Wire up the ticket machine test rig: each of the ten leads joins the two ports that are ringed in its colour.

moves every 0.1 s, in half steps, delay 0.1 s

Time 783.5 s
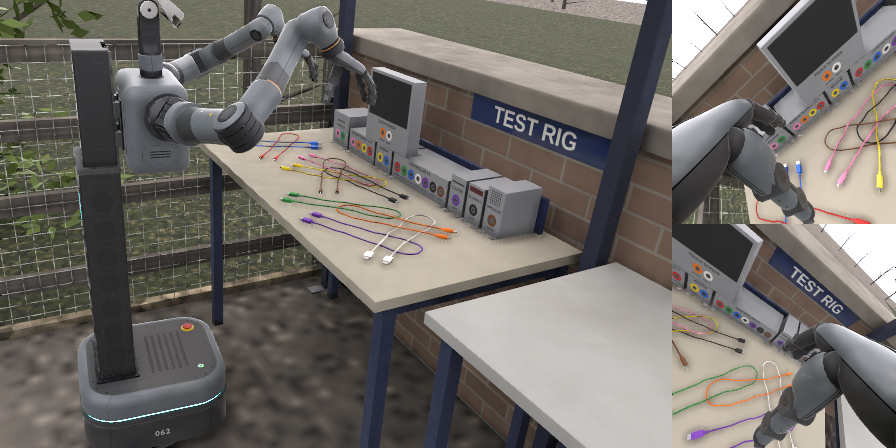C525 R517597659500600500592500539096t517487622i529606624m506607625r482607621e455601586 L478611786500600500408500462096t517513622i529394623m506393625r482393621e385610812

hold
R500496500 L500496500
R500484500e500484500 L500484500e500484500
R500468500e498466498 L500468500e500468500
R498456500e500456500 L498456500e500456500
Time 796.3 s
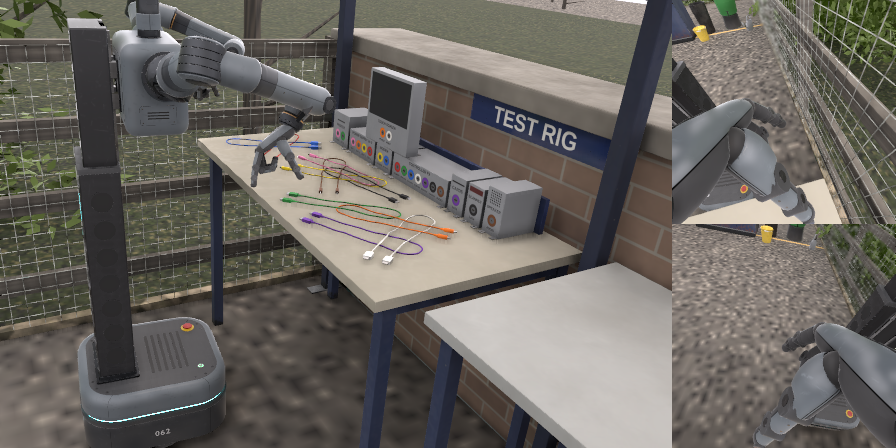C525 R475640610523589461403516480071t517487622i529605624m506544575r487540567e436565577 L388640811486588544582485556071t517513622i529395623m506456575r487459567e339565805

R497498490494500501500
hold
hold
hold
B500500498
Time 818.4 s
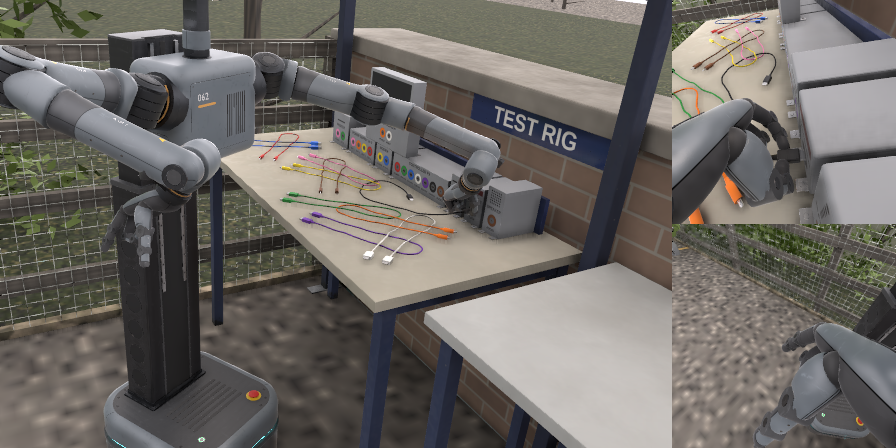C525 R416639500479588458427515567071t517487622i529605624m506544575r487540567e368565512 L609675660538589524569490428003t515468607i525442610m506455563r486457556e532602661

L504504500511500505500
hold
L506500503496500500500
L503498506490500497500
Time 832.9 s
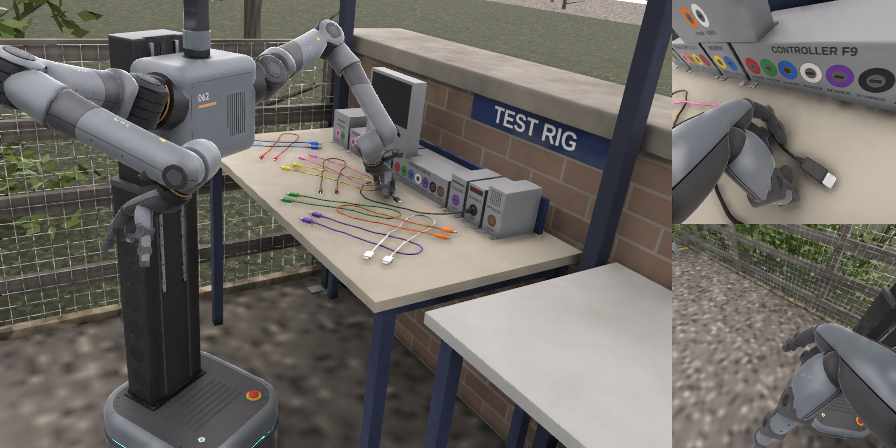C525 R416640500479588458427515567071t517487622i529605624m506544575r487540567e368565512 L557684707528595487484491402017t517477607i526431609m506456575r487459567e498568725

L505478507494504483500
L507478509496504485500
L507484509495504487500
L507488507497502490500
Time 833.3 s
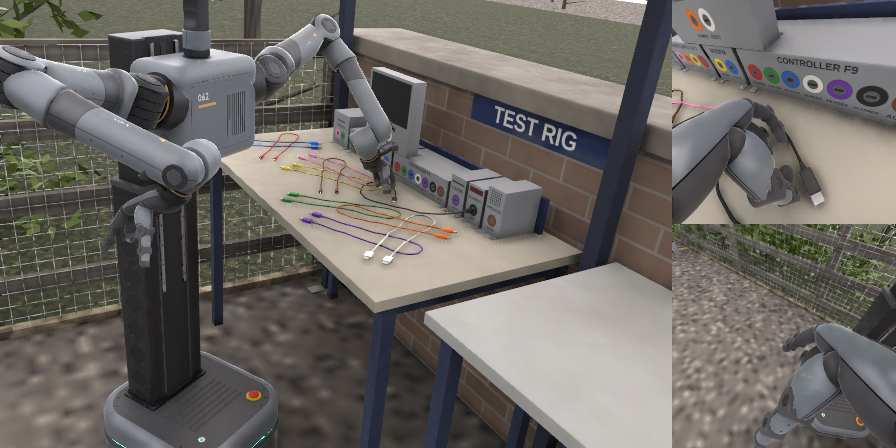C525 R416640500479588458427515567071t517487622i529605624m506544575r487540567e368565512 L558680708538591483481490402017t517477607i526431609m506456575r487459567e494564726

L507490507497500494500
L506492505498502496500
L502496502
L500500502500500498500
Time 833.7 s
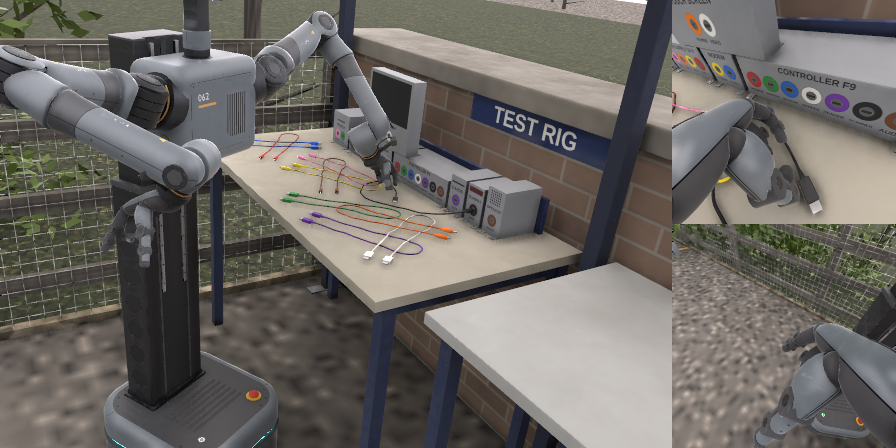C525 R416640500479588458427515567071t517487622i529605624m506544575r487540567e368565512 L560678709542589481479489403017t517477607i526431609m506456575r487459567e493563726

hold
L500500500
hold
L498492498
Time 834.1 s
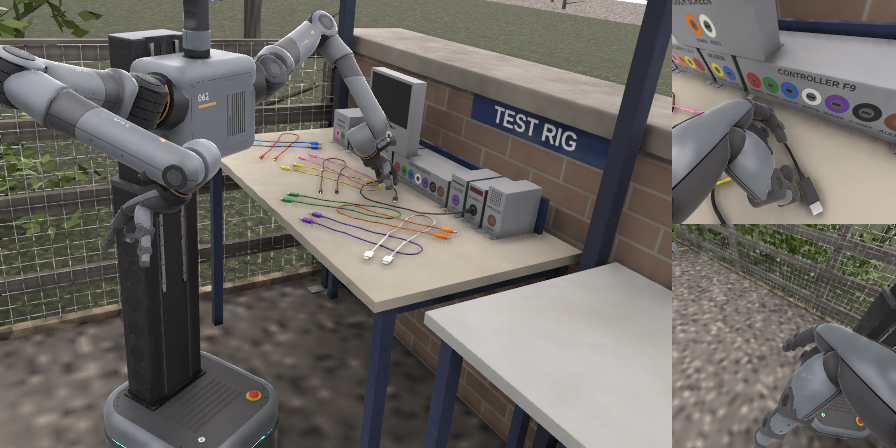C525 R416640500479588458427515567071t517487622i529605624m506544575r487540567e368565512 L560678710543588481479489403017t517477607i526431609m506456575r487459567e493563726

L493474493500502500500
L490456483500510500500
L494446467500524500500e455470507
L503446452500538500500
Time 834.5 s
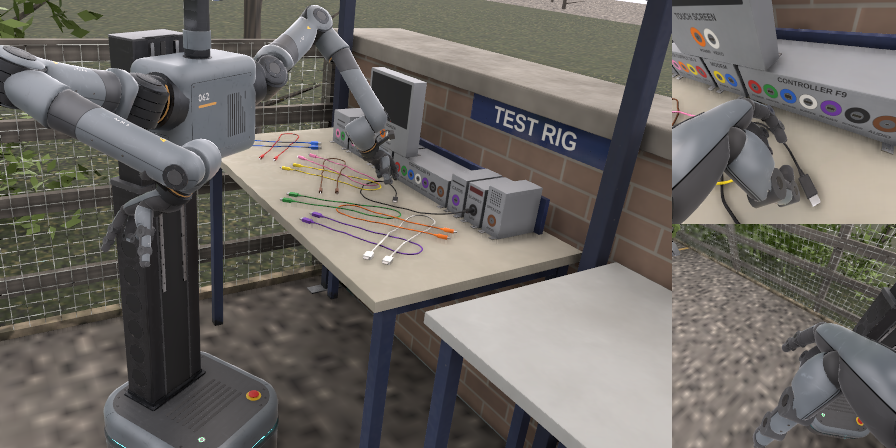C525 R416640500479588458427515567071t517487622i529605624m506544575r487540567e368565512 L558669705541588477470489405017t517477607i526431609m506456575r487459567e487558727

L514456441500548500500
L525468436500552500500
L533478433498554500500
L535486435498550500500
